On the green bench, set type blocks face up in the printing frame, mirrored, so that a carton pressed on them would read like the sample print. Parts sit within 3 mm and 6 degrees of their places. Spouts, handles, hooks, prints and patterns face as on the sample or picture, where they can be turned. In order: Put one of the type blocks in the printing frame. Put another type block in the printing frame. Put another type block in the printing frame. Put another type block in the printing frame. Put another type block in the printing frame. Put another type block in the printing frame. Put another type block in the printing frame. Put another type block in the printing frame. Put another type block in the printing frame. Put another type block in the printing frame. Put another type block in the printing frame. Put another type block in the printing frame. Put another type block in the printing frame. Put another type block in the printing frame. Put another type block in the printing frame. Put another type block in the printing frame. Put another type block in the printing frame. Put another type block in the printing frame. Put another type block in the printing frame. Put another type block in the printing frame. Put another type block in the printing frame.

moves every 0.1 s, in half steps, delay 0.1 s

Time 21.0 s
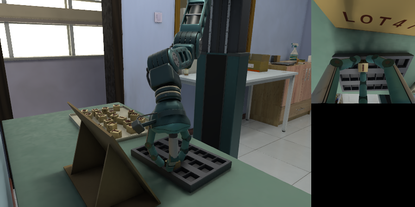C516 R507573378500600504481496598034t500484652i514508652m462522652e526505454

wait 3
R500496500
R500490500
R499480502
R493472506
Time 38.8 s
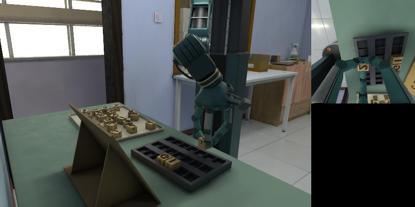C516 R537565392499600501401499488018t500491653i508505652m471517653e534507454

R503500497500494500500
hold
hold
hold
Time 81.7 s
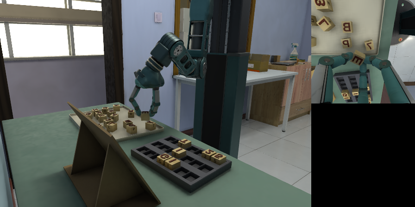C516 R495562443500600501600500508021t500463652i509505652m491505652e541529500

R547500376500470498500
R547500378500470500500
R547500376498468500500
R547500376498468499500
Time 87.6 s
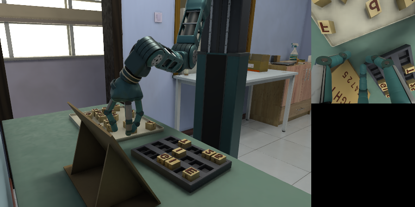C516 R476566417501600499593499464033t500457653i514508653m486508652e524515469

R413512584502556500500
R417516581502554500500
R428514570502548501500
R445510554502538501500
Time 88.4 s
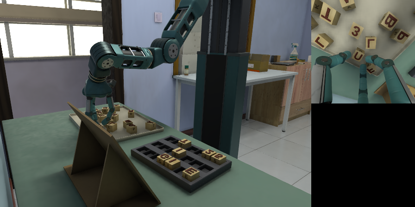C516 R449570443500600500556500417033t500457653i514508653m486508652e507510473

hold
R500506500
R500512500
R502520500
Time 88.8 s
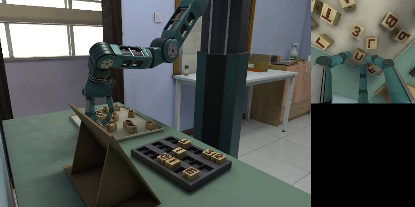C516 R449570443500600500556500417033t500457653i514508653m486508652e507510473

R502522500
R500518500500498502500
R500512500
hold
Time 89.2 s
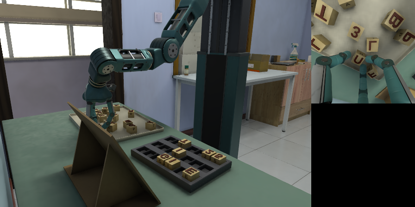C516 R449574443500600500556500417033t500457653i514508653m486508652e507510473

hold
R500500500
hold
Rt500511500i495497500m505497500
Rt500512500
hold
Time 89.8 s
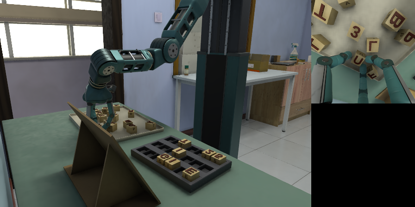C516 R449575443500600500556500417027t500462653i512507653m488507653e507510473

Rt500505500
Rt500507499i497498498m503498499
Rt500509498i496497497m505497499
Rt500511497i494497496m506497498
Rt500512496i493496496m507496498
Rt500514495i493496496m507496496
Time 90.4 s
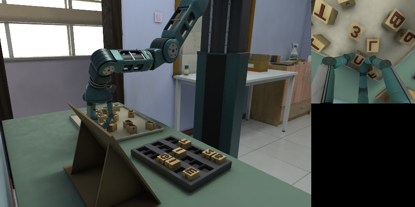C516 R449575443500600500556500417020t500467653i510506653m490506653e507510473

Rt500515494i493496496m508496495
hold
hold
hold
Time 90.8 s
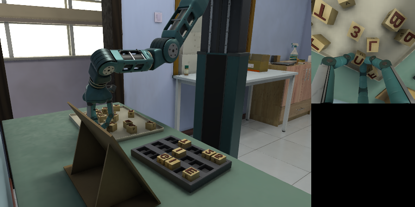C516 R449575443500600500556500417019t500468653i509505652m491505653e507510473

R500496500
R500488500
R500474500
R500462498500502500500
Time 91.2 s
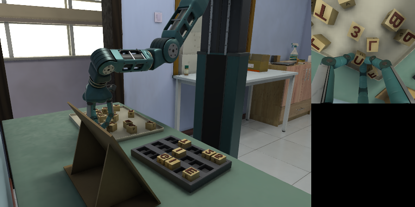C516 R449574443500600500556500417019t500468653i509505652m491505653e507510473

R497456497498506500500
R494454491497514503500
R489462478494530508500
R483472465489546513500
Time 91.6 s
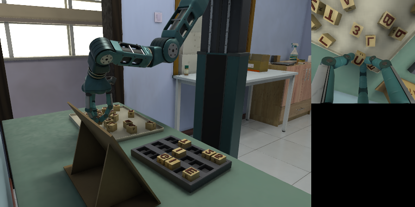C516 R449565442499600499553500415019t500468653i509505652m491505653e507509473

R478484452482562512500
R479490445478574511500
R480492443474582510500
R487494444473582506500
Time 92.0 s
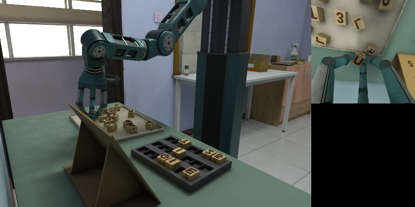C516 R445561433488599490515492401019t500468653i509505652m491505653e502502467

R495496446471582501500
R504496450472582494500
R514498456472584488500
R523498460477584483500
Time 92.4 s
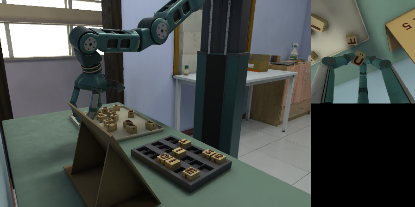C516 R443561421478596482459474412019t500468653i509505652m491505653e496492462

R537500466482582477500
R549502474488582474500
R559504480495582470500
R566504484503580469500
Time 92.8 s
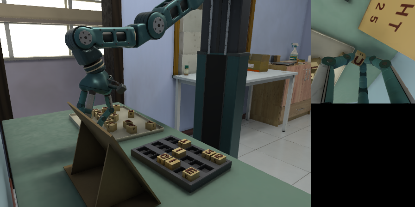C516 R450561414481596482415474455019t500468653i509505652m491505653e494489461

R575506486511580469500
R582508491515580470500
R591506493519580475500
R596508498520578481500
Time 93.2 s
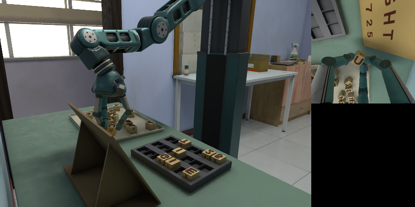C516 R466562411495600495400495508019t500468653i509505652m491505653e497493461

R599510503514572490500
R599512509507568496500
R592512515500558502500
R578508518497548505500
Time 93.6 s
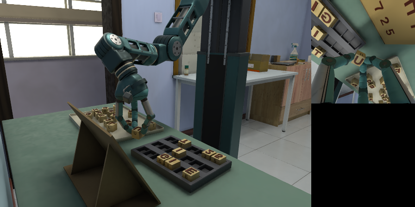C516 R486564412504600506417500556019t500468653i509505652m491505653e512510469

R555504516495534503500
R531502509496520501500
R511500504498508500500
hold
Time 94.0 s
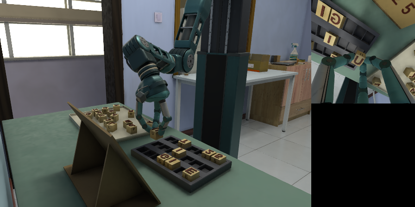C516 R498565415503600502434500575019t500468653i509505652m491505653e524520479

hold
hold
R500506500499500502500
R498512500
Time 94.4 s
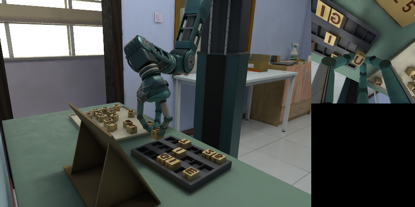C516 R498565415502600502435500576019t500468653i509505652m491505653e524520479

R500518500499500502500
R498520500
R500524500
R500522500
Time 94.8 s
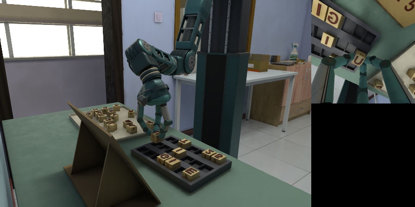C516 R498568415501600501435500576019t500468653i509505652m491505653e525521480

R500518502
R500514500
R500510500
hold
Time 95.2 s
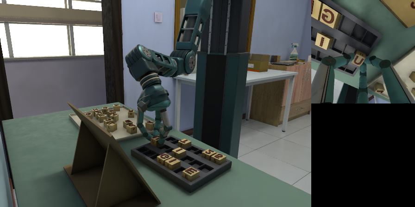C516 R498572415501600501435500576019t500468653i509505652m491505653e525521481

hold
R500500500
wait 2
Rt500493500i506504500m494503500
Rt500490500
Rt500488500i506504500m494504500
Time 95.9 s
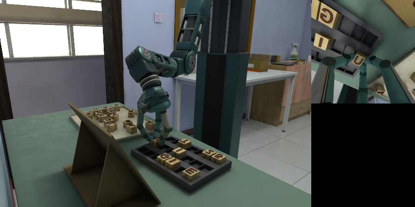C516 R498573415501600501435500576020t500467652i509505652m491505653e525521481

Rt500494500i505503500
Rt500501500i501501500m499500500
Rt500505500i499499500
Ri498499501m501499500
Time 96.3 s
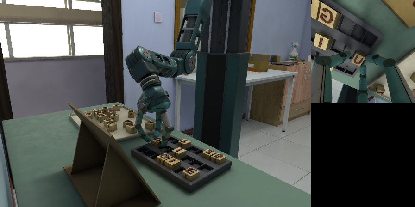C516 R498573415501600501435500576036t500457652i516509652m485509653e525521481

hold
hold
hold
R500496500
R500492500
